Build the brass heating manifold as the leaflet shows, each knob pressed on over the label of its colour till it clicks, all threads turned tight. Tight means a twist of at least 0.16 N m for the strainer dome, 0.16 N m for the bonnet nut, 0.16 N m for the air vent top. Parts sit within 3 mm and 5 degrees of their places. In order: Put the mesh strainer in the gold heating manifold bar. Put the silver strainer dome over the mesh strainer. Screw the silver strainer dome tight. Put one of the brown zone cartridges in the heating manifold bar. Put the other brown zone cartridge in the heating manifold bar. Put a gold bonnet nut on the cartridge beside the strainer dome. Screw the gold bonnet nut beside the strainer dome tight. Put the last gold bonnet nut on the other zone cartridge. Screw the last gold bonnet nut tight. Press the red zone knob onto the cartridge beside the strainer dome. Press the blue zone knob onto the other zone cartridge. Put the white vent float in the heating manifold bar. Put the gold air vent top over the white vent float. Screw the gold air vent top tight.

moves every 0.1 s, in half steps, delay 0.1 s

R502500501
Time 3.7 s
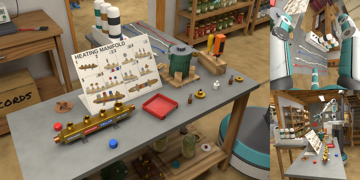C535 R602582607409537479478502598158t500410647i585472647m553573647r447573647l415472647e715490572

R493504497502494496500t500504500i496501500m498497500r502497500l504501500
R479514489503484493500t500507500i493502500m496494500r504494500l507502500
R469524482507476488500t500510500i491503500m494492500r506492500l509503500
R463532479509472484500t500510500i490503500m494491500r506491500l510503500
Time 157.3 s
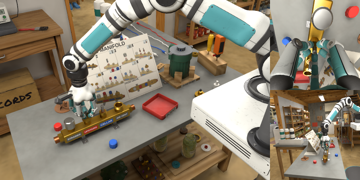C535 R443660441500600500538500593026t500478648i519494647m511517647r488516647l481494647e521536418

R505518498500608500500t500500501i504500502r498502502
R505518498500606500500t500505499m503502502r498501502
R505518498500606500500t500505498i503500502l497499502
R505520498498608499500t500504498
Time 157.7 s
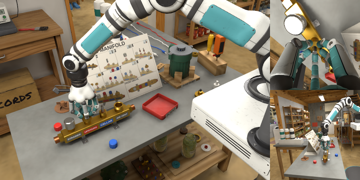C535 R443660441500600500592500540025t500480648i519494647m512517647r488516647l481495647e521536418

R505520498498602499500m502501502
R505520498500564500500i502499501m502501501r498500501l498498501
R505520498500524500500m502500501
Rr498499501
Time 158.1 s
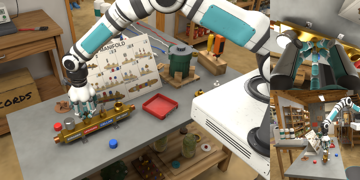C535 R443660441500600500600500493024t500481647i520494647m512517647r489516647l481495647e521536418

Ri501500501
R504516500t500498500i502500501m503501501r497501501l497498501
R503504499m503501500r497501500
R503492499499496502500r496501500l497497501
R504488500499458502500
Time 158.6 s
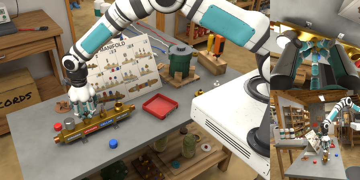C535 R443660441500600500600500495027t500479647i520494648m514517647r487516647l479493648e521536418

R504490500500418500500i501499500m499500500r501500500l500499500
R505496498500400500500i499500499m498500499r502500499l502501499
R503498499499396502500t500502500i495501499m497498499r503498499l504502499
R503498499499396502500t500501500i496501499l503502499
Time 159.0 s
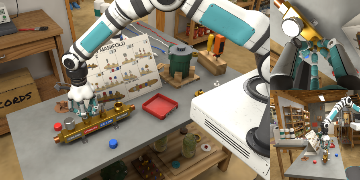C535 R443659441500600500581500559026t500480647i520494647m513517647r487516647l480493647e522535418

R503498499500396500500i497501498r502498499l503502498
R503498499500396500500t500501500i498500500r501500500l502501500
R502498501500396500500i498500500r501500500l502501500
R504498502500394500500i498500500l501500500
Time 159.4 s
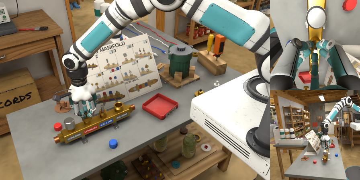C535 R443659441500600500517500599022t500481647i517495647m512515646r489515646l483494647e522535418

R504498500500394500500t500501500i499500500l501500500
R503498499500396500500t500501499i499501499m499499499r501499499l502501499
R503498499500396500500
R503498499500396500500t500501500i501500500m499499500r501499500l500500501
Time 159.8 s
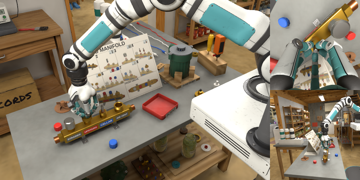C535 R443659441500600500442500582020t500482646i515495646m511515646r490515646l484495646e522535418

R503498499500396500500i499500500l501500500
R503496499500394500500
R503498499500394500500i499500500
R503498499498396499500i501500500l499500500
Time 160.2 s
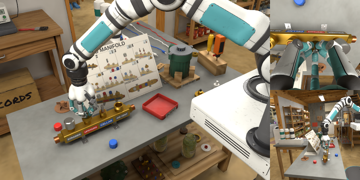C535 R443659441500600500401500517019t500483647i515495646m511514646r490514646l485495646e522535418

R503498499498396499500
R502498501500396500500
R504498500500396500500
R503498499499396502500
